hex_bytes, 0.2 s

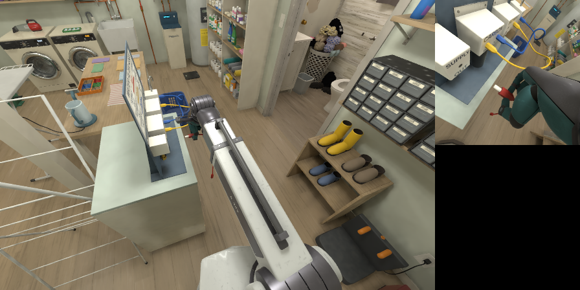R -109 572 550, -2 97 -23, -33 21 92, 0, tips 19 35 106, 19 58 100, 7 33 70, -8 29 63, -17 31 56. Base. Head 0 49. Camera 1682, 0 75 66, 100 0 0

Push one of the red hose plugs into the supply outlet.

87B8428927E97C87EDFFF800800800800800800800800800800800800800800800800800800800800
